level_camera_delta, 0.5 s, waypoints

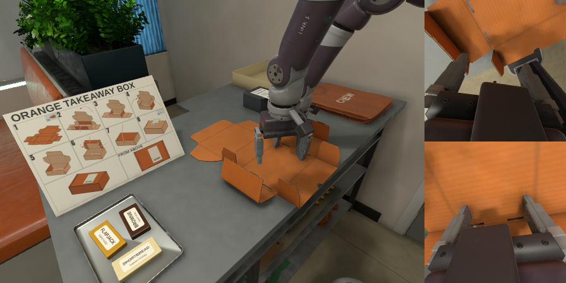R 237 483 640, -6 100 -5, -67 0 74, 93. L 149 366 468, 3 100 3, 100 -4 5, 94. Base. Camera 498, -4 56 83, 100 7 0

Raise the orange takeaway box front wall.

R500511498499500501501 L541511508500543504500 B500500500
